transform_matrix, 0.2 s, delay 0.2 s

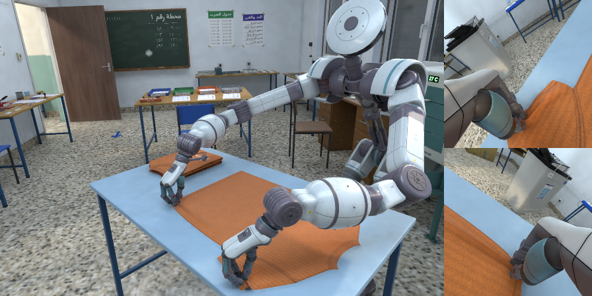R 968 -154 22, -1 -1 -100, 97 26 -1, 0, tips 21 46 154, 30 64 155, 6 63 155. L 955 354 22, 0 1 -100, -96 28 0, 0, tips 21 -45 154, 30 -61 154, 6 -61 154. Base. Camera 1302 952 666, -43 -84 -34, -88 47 -4
right matrix: -0.261 0.965 -0.013 0.968 0.965 0.261 -0.008 -0.154 -0.004 -0.014 -1.000 0.022; gripper: 0.000; thumb: 0.021 0.046 0.154; index: 0.030 0.064 0.155; middle: 0.006 0.063 0.155
left matrix: -0.283 -0.959 0.005 0.955 -0.959 0.283 0.008 0.354 -0.009 -0.003 -1.000 0.022; gripper: 0.000; thumb: 0.021 -0.045 0.154; index: 0.030 -0.061 0.154; middle: 0.006 -0.061 0.154
base: 0.000 0.000 0.000

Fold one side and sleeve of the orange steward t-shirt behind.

right matrix: -0.260 0.966 -0.015 0.969 0.966 0.260 -0.009 -0.155 -0.005 -0.017 -1.000 0.016; thumb: 0.027 0.089 0.134; index: 0.027 0.035 0.141; middle: 0.007 0.050 0.147
left matrix: -0.284 -0.959 0.002 0.955 -0.959 0.284 0.009 0.354 -0.009 0.001 -1.000 0.017; thumb: 0.026 -0.086 0.135; index: 0.028 -0.035 0.141; middle: 0.007 -0.049 0.147
